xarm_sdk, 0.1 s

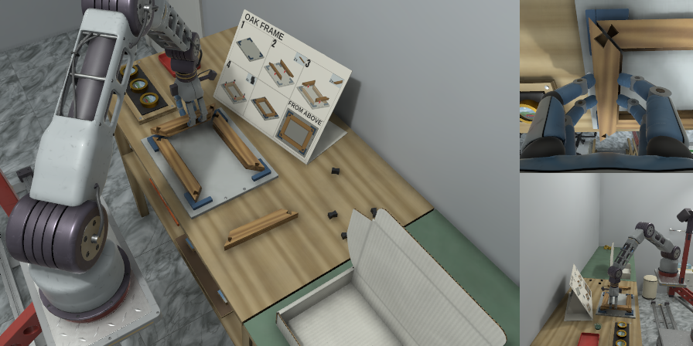R 667 452 885, -1 -1 -100, 1 -100 1, 28, tips 19 -21 146, 18 23 146, -18 22 146, -18 -22 146. Base. Camera 276 -562 1884, 34 55 -76, 85 -52 1
arm.set_servo_cartesian([666.7, 452.2, 885.0, 179.7, 0.3, 0.8])
arm.set_gripper_position(190)
arm.move_thumb(18.5, -21.5, 145.8)
arm.move_index(18.4, 22.7, 145.8)
arm.move_middle(-18.4, 22.4, 145.9)
arm.move_ring(-18.4, -21.6, 145.7)
base.move(0.0, 0.0, 0.0)

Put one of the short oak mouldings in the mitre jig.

arm.set_servo_cartesian([667.6, 452.1, 884.9, 180.0, 0.1, 0.8])
arm.set_gripper_position(90)
arm.move_thumb(18.4, -4.9, 139.5)
arm.move_index(18.4, -0.8, 136.8)
arm.move_middle(-18.4, -3.3, 136.0)
arm.move_ring(-18.4, 2.9, 135.8)
base.move(0.0, 0.1, 0.0)
